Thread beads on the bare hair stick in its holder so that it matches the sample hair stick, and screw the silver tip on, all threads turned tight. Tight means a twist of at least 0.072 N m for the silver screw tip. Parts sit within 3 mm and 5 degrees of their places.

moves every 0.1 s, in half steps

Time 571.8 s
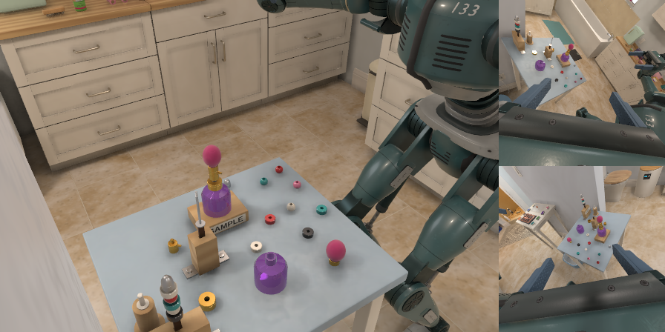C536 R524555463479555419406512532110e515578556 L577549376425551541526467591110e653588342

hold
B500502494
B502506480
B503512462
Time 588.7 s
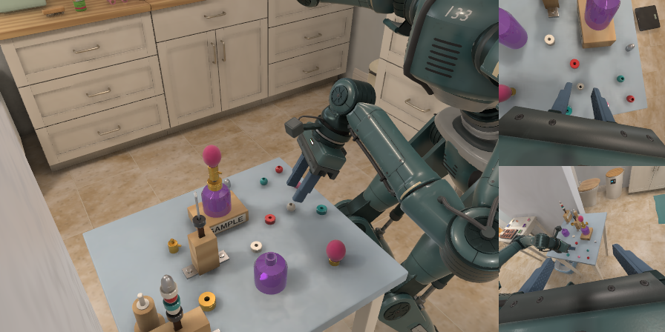C536 R526555475458555427418512556110e541578568 L518632406458590493483500599037e573603345

L494530499
L492536499
L492536497
L494526499
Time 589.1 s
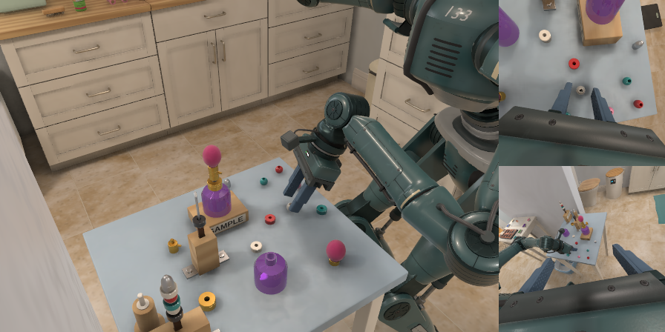C536 R526555475458555427418512556110e541578568 L516639405458590493483500599037e575606345

L496516499
hold
hold
hold
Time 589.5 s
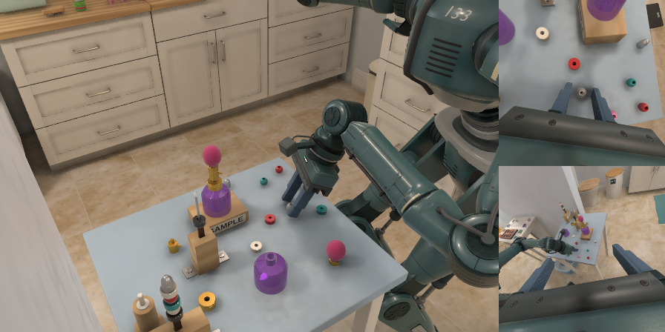C536 R526555475458555427418512556110e541578568 L516641405457590493483500599037e575606345

L500500500500500500473
hold
hold
hold
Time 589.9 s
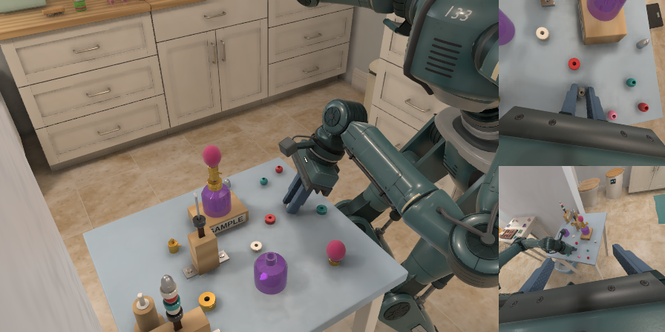C536 R526555475458555427418512556110e541578568 L516641405457590493483500599017e575606345

hold
hold
L500496498500500500494
L497486494
L490470485
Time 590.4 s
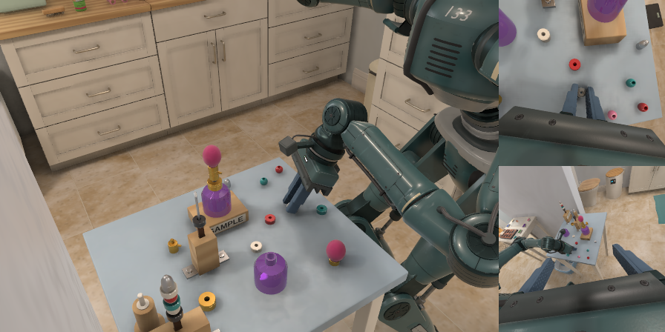C536 R526555475458555427418512556110e541578568 L515640405457590493483500599016e575606345

L480452472
L467440460
L454432451
L445428446
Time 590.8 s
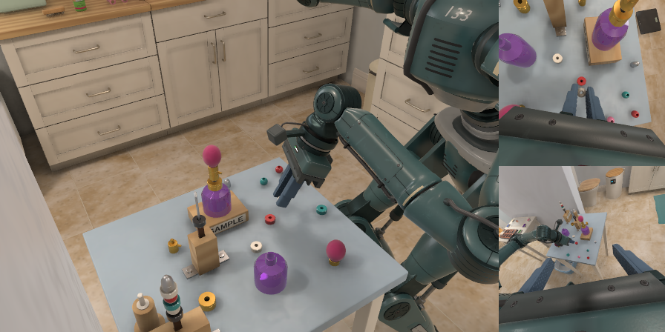C536 R526555475458555427418512556110e541578568 L509628397457590493483500599016e574599342

L439428445
L437432445
L435432446
L435432446
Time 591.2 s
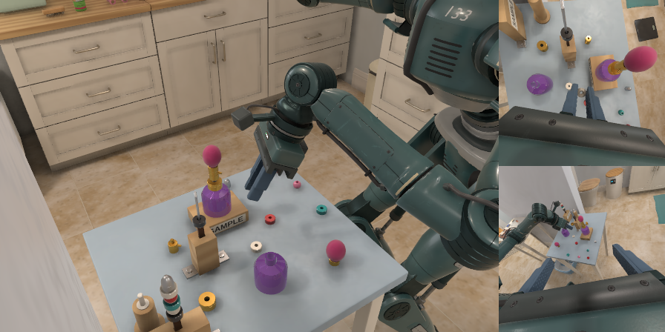C536 R526555475458555427418512556110e541578568 L495613385458590493483500599016e569591342

L437432445
L441440449
L446448454
L457460465
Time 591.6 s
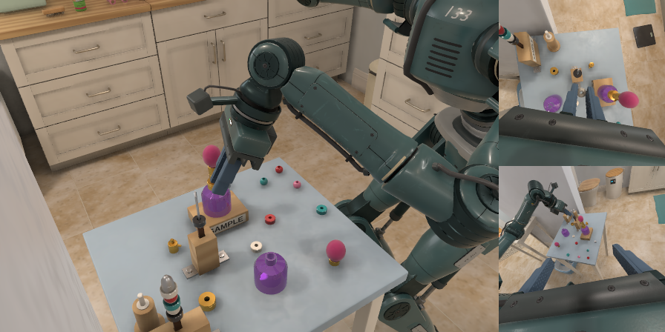C536 R526555475458555427418512556110e541578568 L483600375457590493483499599016e564584344

L473474477
L486486488
hold
L498500498500498498500
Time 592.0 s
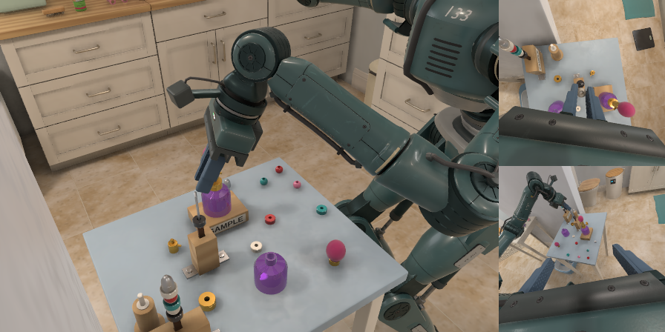C536 R526555475458555427418512556110e541578568 L479596371457590493483500599016e562581345

L500500500
L500500500500500500500
hold
hold
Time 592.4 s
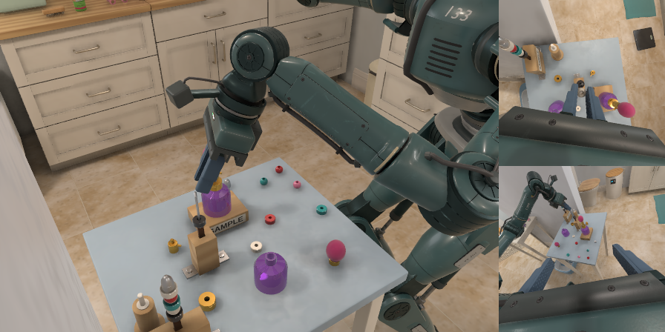C536 R526555475458555427418512556110e541578568 L479597371457590493483500598016e562581346

L498500500
L494500499
L492502499
L492502499
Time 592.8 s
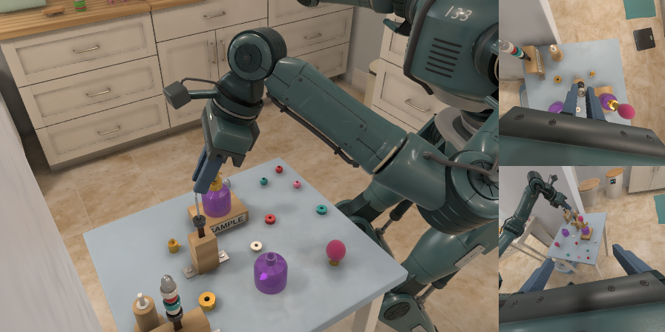C536 R526555475458555427418512556110e541578568 L478597371458590493483500598016e561581346

L492502499
L490500499
L490500499
L492502499
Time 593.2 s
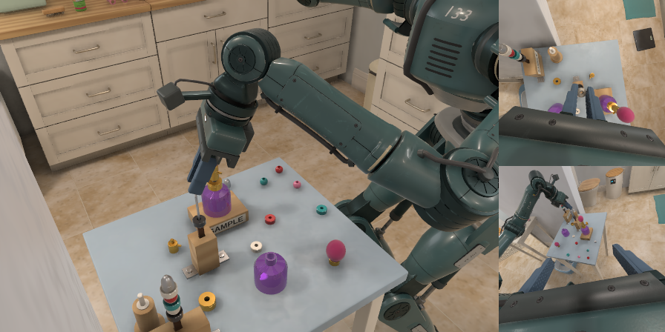C536 R526555475458555427418512556110e541578568 L476597371458590493483500599016e560580347

L494504499
L496506499
L498508500
L500510500
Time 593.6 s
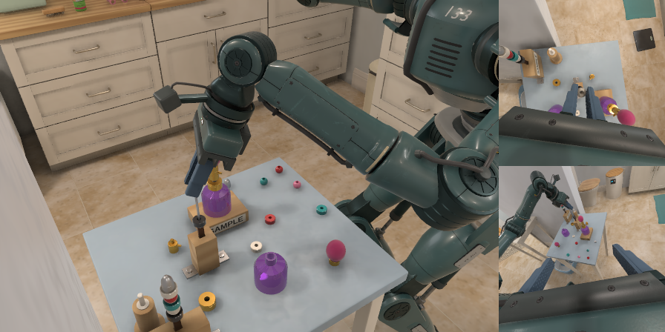C536 R526555475458555427418512556110e541578568 L475598371457590493483500598016e560581348

L500508500
hold
hold
hold
L502504500
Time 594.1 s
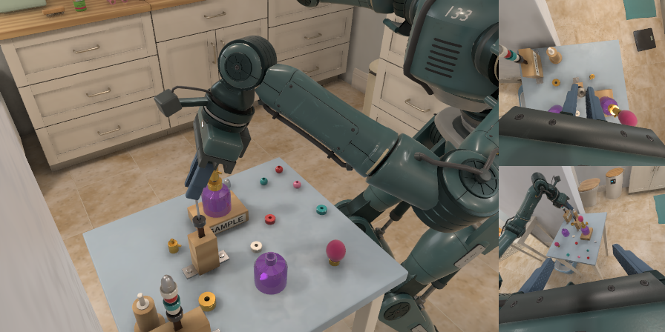C536 R526555475458555427418512556110e541578568 L475599371457590493483500598016e560581347

L500510500
L500520500
L500528500
L500538500
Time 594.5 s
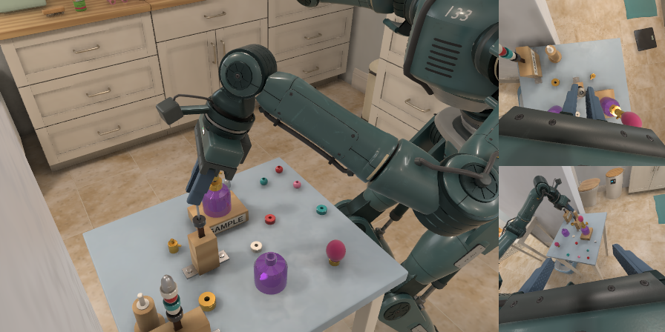C536 R526555475458555427418512556110e541578568 L475603371457590493483500598016e561583347

L500542500
L500540500
L500532500
L500522502
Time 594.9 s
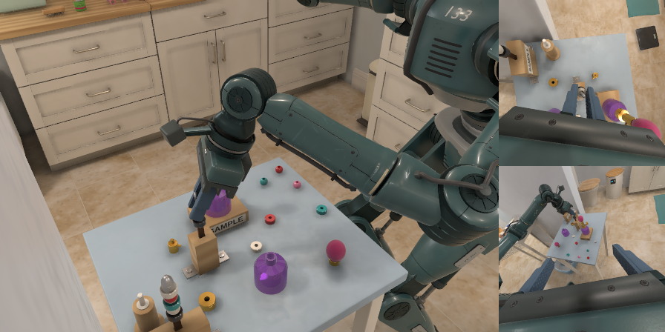C536 R526555475458555427418512556110e541578568 L475611371458590493483500598016e562587346

L500514502
hold
hold
hold
L500502500500500498521
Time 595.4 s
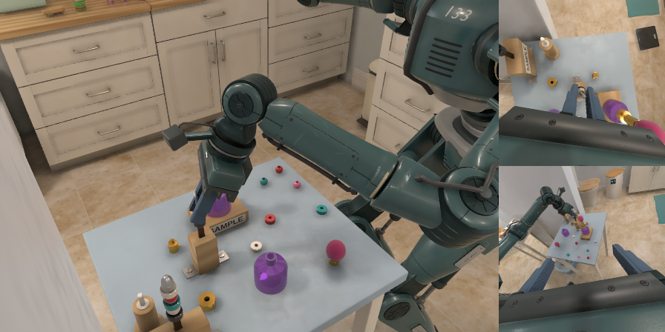C536 R526555475458555427418512556110e541578568 L475612371457590493483500598016e563587346

hold
L498498500
L500492500
L508492501500502500500
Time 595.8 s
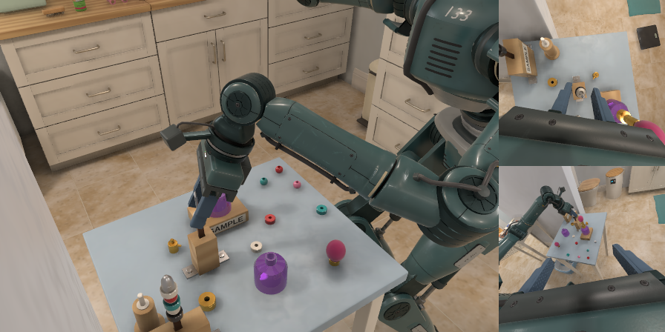C536 R526555475458555427418512556110e541578568 L475612371458590493483500598037e562587347

L520496502500506500500
L537502504500512500500
L551504506500518500500
L566510514500524500500
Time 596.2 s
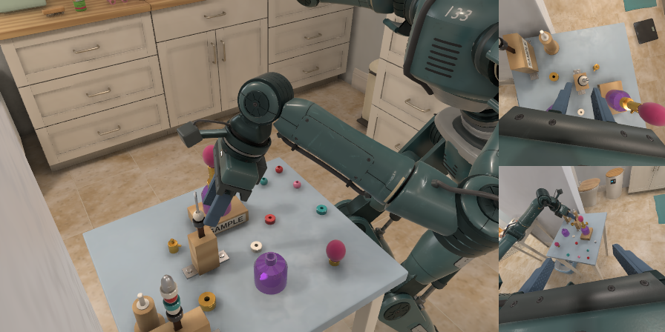C536 R526555475458555427418512556110e541578568 L482612372457590496491500600037e568588342

L573514523500530498500
L578516529500534498500
L577518535502536498500
L577520539502536498500
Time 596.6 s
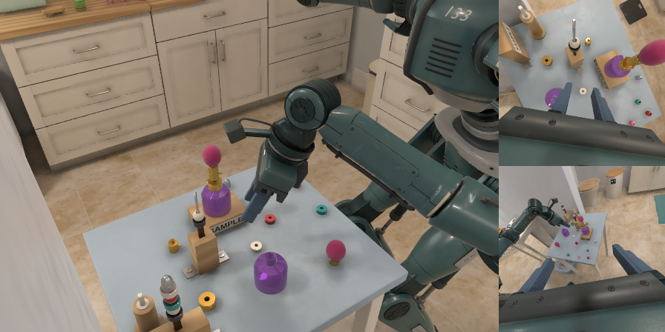C536 R526555475459555427418512556110e541579568 L498615378458591506515500599037e580590335

L576520541500536498500
L574518543500536498500
L572520546500536498500
L570520548502534498500
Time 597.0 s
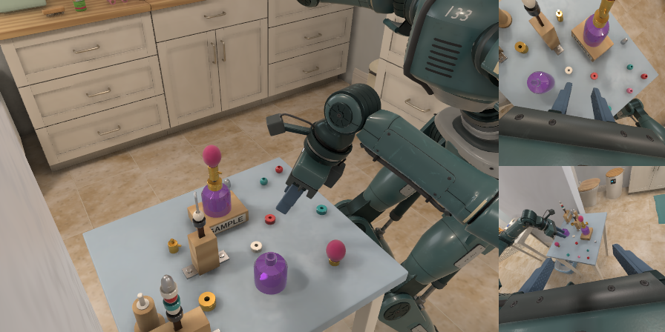C536 R526555475459555427418512556110e541579568 L514619387462591516540501592037e589590331

L571520550502534498500
L567524552500534498500
L561528551500534500500
L548532545500530500500
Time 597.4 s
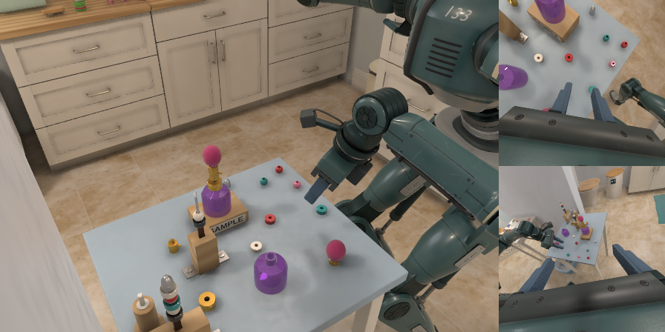C536 R526555475458555427418512556110e541578568 L528624397467591525561500579037e595591329

L533536536500524498500
L517532522500514498500
L505524511500508500500
L500512504
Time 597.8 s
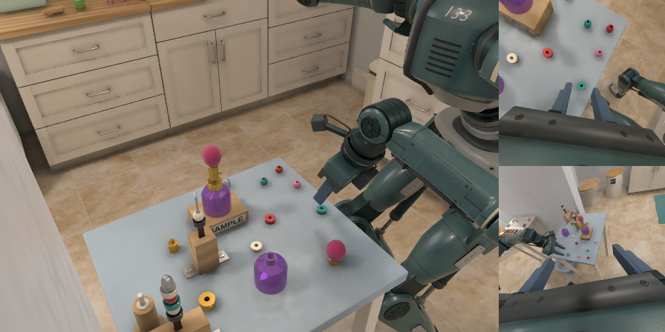C536 R526555475458555427418512556110e541578568 L533631403471591529571500571037e595594330

hold
hold
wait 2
L498504500
L498512502
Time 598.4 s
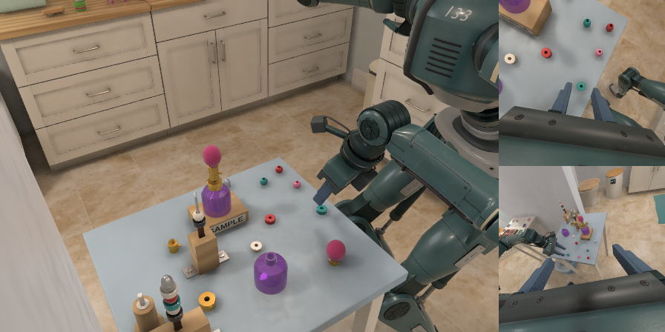C536 R526555475458555427418512556110e541578568 L533631403471591529571500571037e595594330

L497522504
L495530507
L493534509
L495534507
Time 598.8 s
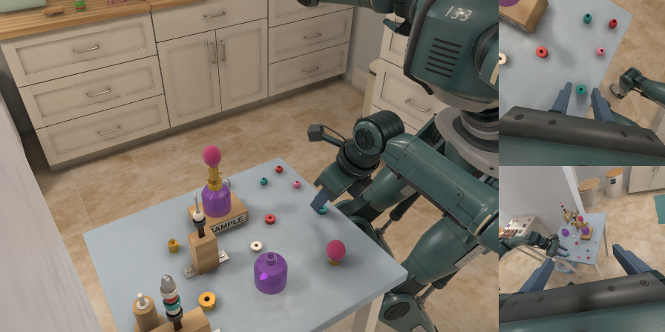C536 R526555475458555427418512556110e541578568 L532637404471591529571500571037e595597331

L497526504
L498516502
L498508500
hold
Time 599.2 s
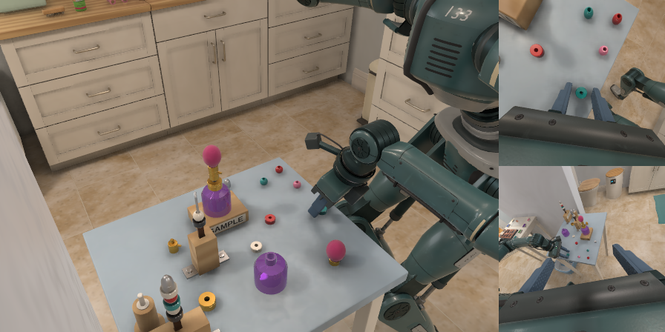C536 R526555475458555427418512556110e541578568 L531641405471591529571500571037e595599332

hold
hold
L500500500502500498477
hold
L500498500500500500500
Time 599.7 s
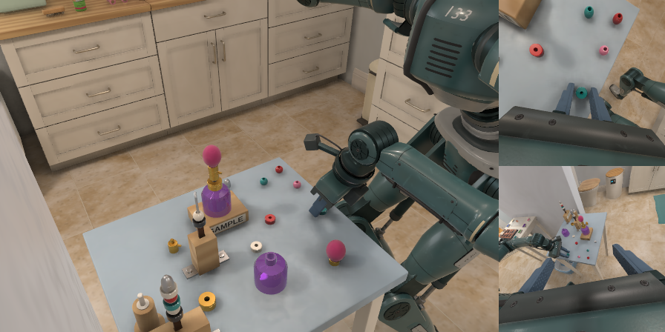C536 R526555475458555427418512556110e541578568 L531641405472591529571499571025e595599332

hold
hold
hold
L496498499500498500492
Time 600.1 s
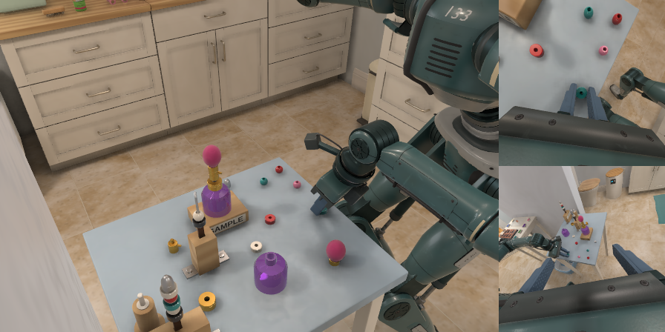C536 R526555475458555427418512556110e541578568 L531641405472591529571500571021e595599332

L489492495
L480482488500492500500
L467472480500486500500
L454462471500478500500
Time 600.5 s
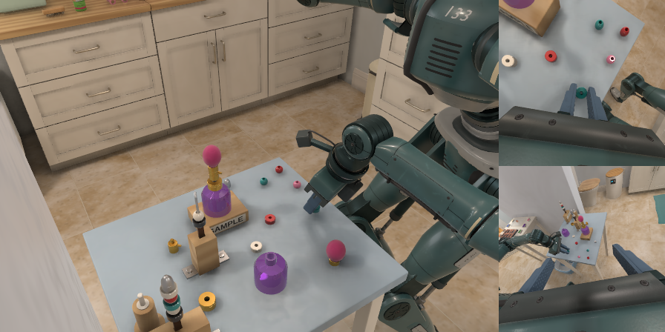C536 R526555475458555427418512556110e541578568 L526637402470591527565500576021e593598332

L445454464500472500500
L439448461500468500500
L437446459500464500500
L437446459498464500500
